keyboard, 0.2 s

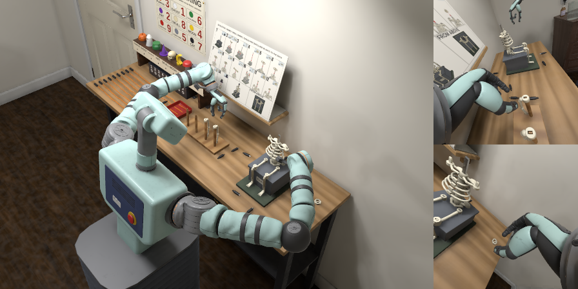R 332 1185 1094, -9 99 11, 71 -1 71, 14, tips 12 21 104, 13 59 105, 5 37 62. L 15 1228 1514, -15 91 -38, -93 1 38, 15, tips 13 -20 104, 13 -59 106, 5 -36 62. Base. Camera 1409, 1 68 73, 100 -1 0

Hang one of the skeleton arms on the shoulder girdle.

R> d8 f12 s45 k2 q3 l2 L> d3 s2 x1
